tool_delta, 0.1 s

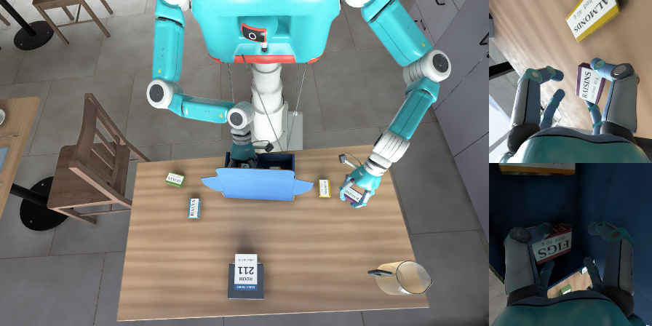R -79 853 352, -5 82 -57, -76 -40 -52, 70, tips 0 -42 123, 42 0 123, 0 41 123, -50 0 124. L 264 861 260, -36 83 -43, -16 39 91, 54, tips 0 45 123, 23 0 120, 0 -22 119, -43 0 123. Base. Camera 918, -8 90 42, 100 9 0

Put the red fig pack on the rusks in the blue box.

R500527473501500502522t500487500i514500500m500514500r489500499 L500500500500500500485t501487499i500500500m500500500r518507497 B500500500
